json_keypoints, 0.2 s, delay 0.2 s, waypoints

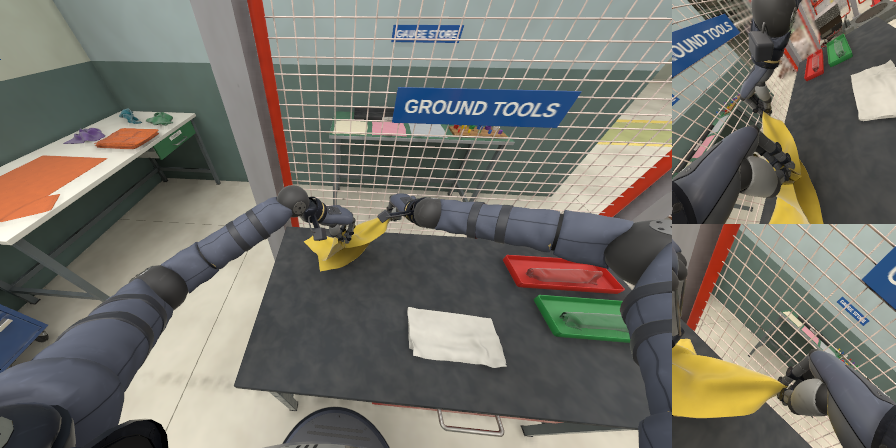R 676 -129 1072, 26 6 -96, 94 21 27, 0, tips 14 50 123, 23 54 127, 3 45 124, -12 47 122, -28 49 109. L 574 22 1071, 7 -11 -99, -51 85 -13, 0, tips 13 -46 121, 23 -52 126, 3 -56 126, -13 -47 122, -28 -49 109. Base. Head 5 45. Camera 131 7 1578, 70 6 -71, 9 -100 0
{"right": {"points": [644.3, -135.4, 1187.4, 666.5, -130.6, 1069.2, 685.3, -126.4, 1074.6], "thumb": [13.9, 49.9, 122.5], "index": [23.0, 54.2, 126.6], "middle": [3.1, 44.8, 123.6], "ring": [-12.4, 47.3, 121.7], "little": [-27.9, 49.3, 109.3]}, "left": {"points": [566.1, 34.7, 1190.2, 568.8, 30.1, 1069.9, 579.0, 13.1, 1072.4], "thumb": [12.7, -46.4, 121.4], "index": [22.6, -52.3, 125.9], "middle": [3.2, -55.8, 126.2], "ring": [-13.0, -47.3, 121.8], "little": [-27.6, -49.4, 109.4]}, "base": [0.0, 0.0, 0.000], "head": [0.086, 0.786]}

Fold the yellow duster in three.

{"right": {"points": [608.8, -124.8, 1234.3, 634.0, -118.7, 1116.7, 652.6, -114.5, 1122.6], "thumb": [20.1, 78.5, 105.2], "index": [18.9, 31.7, 116.2], "middle": [5.1, 37.9, 119.9], "ring": [-12.4, 48.0, 121.7], "little": [-27.9, 49.9, 109.3]}, "left": {"points": [559.8, 65.1, 1238.2, 563.3, 58.3, 1118.1, 572.3, 40.7, 1121.0], "thumb": [18.9, -70.1, 108.0], "index": [18.8, -32.0, 116.0], "middle": [5.1, -43.6, 120.5], "ring": [-12.9, -47.1, 121.7], "little": [-27.5, -49.3, 109.4]}, "base": [0.0, 0.0, -0.001]}
